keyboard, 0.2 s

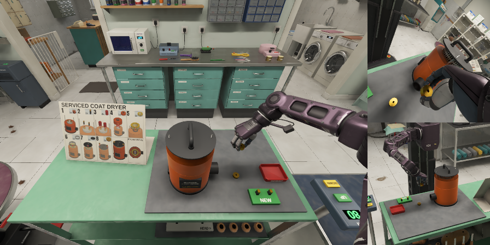R 224 452 368, 0 100 0, -96 0 -27, 20, tips 11 22 104, 20 55 105, 5 55 105, -8 36 47, -18 35 43. Base. Camera 654, 0 66 75, 100 0 0

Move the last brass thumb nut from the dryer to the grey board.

> d5 f49 w5 e2 x15 thumb 0 1 -1 index 0 -1 -1 middle 0 -1 -1
